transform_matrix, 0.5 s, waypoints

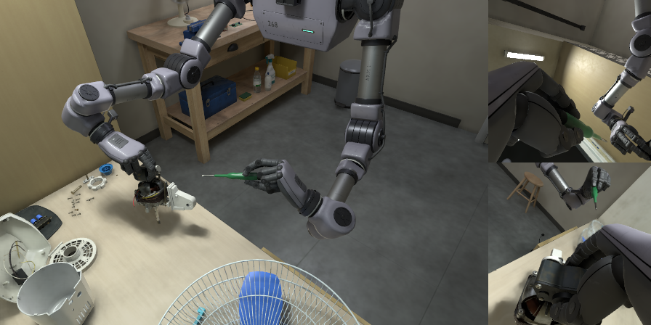R 600 -134 213, -4 19 -98, -25 95 19, 36, tips 15 16 124, 22 66 125, 5 69 126, -12 43 55, -28 40 51. L 495 155 282, 47 -88 -12, 24 26 -93, 9, tips 15 -33 124, 21 -57 125, 5 -56 125, -12 -43 56, -28 -40 50. Base. Camera 928 507 797, -58 -49 -65, -62 78 -4
right matrix: -0.966 -0.255 -0.036 0.600 -0.257 0.948 0.190 -0.134 -0.014 0.193 -0.981 0.213; gripper: 0.036; thumb: 0.015 0.016 0.124; index: 0.022 0.066 0.125; middle: 0.005 0.069 0.126; ring: -0.012 0.043 0.055; little: -0.028 0.040 0.051
left matrix: -0.850 0.245 0.467 0.495 -0.406 0.263 -0.875 0.155 -0.337 -0.933 -0.124 0.282; gripper: 0.009; thumb: 0.015 -0.033 0.124; index: 0.021 -0.057 0.125; middle: 0.005 -0.056 0.125; ring: -0.012 -0.043 0.056; little: -0.028 -0.040 0.050
base: 0.000 0.000 0.000

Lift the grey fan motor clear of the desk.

right matrix: -0.953 -0.301 -0.044 0.607 -0.303 0.932 0.196 -0.098 -0.018 0.201 -0.980 0.217; gripper: 0.021; thumb: 0.017 0.048 0.115; index: 0.021 0.050 0.120; middle: 0.005 0.052 0.119; ring: -0.012 0.042 0.056; little: -0.027 0.040 0.051
left matrix: -0.849 0.245 0.467 0.495 -0.406 0.263 -0.875 0.155 -0.338 -0.933 -0.124 0.283; gripper: 0.000; thumb: 0.017 -0.053 0.116; index: 0.020 -0.046 0.121; middle: 0.005 -0.047 0.121; ring: -0.012 -0.042 0.056; little: -0.027 -0.039 0.051
base: -0.001 -0.006 -0.050
